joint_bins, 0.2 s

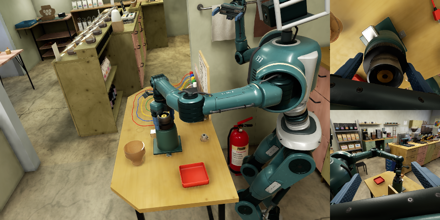R joints 50 44 24 117 -53 90 -16, 306 -244 521, 19 98 -7, 96 -18 21, 110. L joints 91 37 -95 87 -89 86 27, 517 182 142, 0 0 -100, -39 -92 0, 92. Torso joints 409. Base. Camera 87 1086 798, 36 -78 -51, -93 -35 -12

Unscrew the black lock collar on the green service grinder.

128 128 128 128 128 128 128 255 127 128 130 128 127 129 49 213 128 128 128 128
